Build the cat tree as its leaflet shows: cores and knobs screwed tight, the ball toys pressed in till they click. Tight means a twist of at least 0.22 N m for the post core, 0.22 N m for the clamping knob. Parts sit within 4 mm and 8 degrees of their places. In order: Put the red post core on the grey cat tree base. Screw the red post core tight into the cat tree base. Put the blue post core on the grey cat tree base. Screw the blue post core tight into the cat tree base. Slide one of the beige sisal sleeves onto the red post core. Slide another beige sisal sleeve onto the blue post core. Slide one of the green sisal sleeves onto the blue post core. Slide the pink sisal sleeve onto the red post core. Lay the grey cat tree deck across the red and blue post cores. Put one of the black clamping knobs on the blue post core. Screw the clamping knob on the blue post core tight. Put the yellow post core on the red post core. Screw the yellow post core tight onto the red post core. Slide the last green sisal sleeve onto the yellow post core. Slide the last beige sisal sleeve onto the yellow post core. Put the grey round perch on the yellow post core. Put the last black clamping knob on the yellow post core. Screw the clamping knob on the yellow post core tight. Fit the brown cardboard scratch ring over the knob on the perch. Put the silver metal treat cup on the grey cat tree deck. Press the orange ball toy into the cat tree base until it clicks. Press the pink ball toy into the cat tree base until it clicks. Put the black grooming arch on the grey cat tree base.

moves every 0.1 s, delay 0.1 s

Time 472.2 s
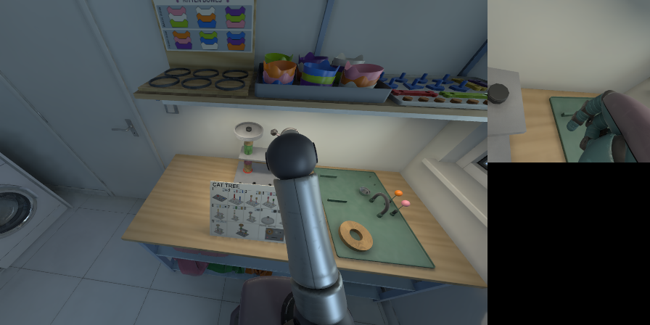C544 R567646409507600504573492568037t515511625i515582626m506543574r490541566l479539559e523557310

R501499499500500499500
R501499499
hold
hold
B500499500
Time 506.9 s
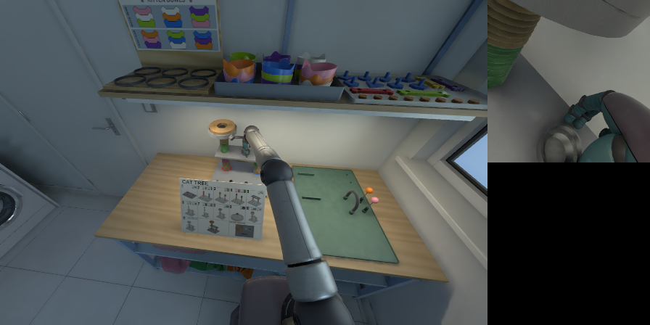C544 R503666449501600500491500600072t515503625i523590626m506590625r490540566l479539560e525598335

hold
hold
R501488498
R504478497t500505500i500495500m500494500
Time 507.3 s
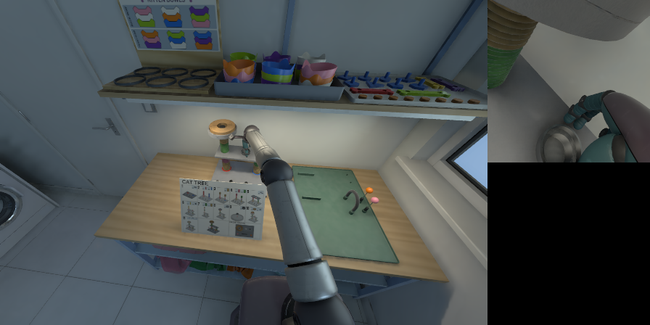C544 R503666449501600500491500600072t515504625i523590626m506590625r490540566l479539560e525598335

R516467490500502500500t500502500i500499500m500498500
R531465482500504500500t500513500i500494500m500494500r500500498l500500498
R549472472500507500500t500504500m500495500r499500500l501500500
R561485464500509501500t500503500r500500501e528441475
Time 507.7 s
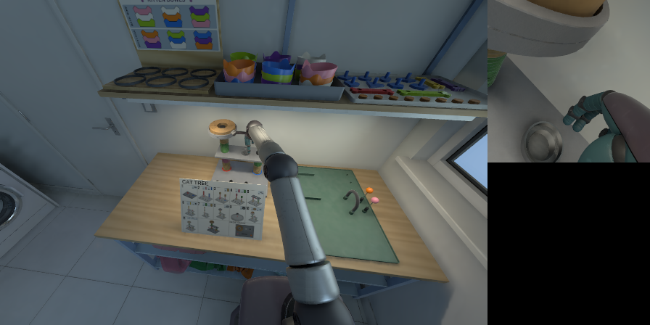C544 R510656445501600501494500600057t515513625i523584626m506584625r490540565l479539559e529585331

R569496459500510501500t500502500i500496500m500496500r500500501l500500501e530446474
R572502457500511501500t500508499m500496499e530454474
R573504456500511500500t501521497i499490499m500490498r500500497l500500498
R574504456499511500500t500503500i500497500m500498500r499500500l501500500
